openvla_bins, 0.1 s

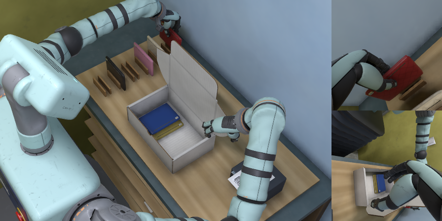R 147 68 1314, 4 37 93, -96 -24 14, 51, tips 13 8 105, 18 72 106, 3 71 105. L 20 -273 1749, -1 60 80, -80 47 -37, 10, tips 13 -28 105, 18 -50 106, 3 -51 106. Base. Camera 1334, 1 -61 -79

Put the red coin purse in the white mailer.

128 128 128 128 128 128 164 128 128 128 128 128 128 128 128 128 124 125 116 128 128 130 0 128 124 127 128 128 128 128 130 127 128 128 128
